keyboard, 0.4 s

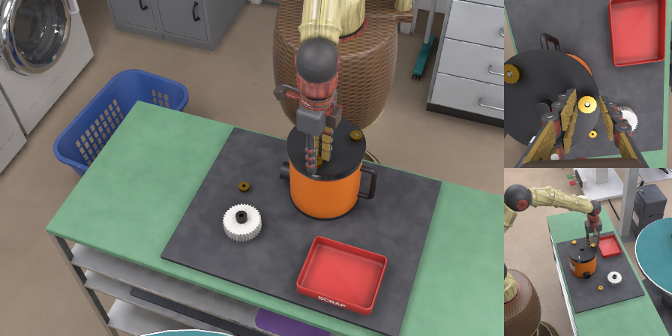R 68 1041 862, 0 100 0, -47 0 -88, 35. Base. Camera 2124, -5 78 63, 100 7 0

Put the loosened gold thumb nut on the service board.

> e34 x19
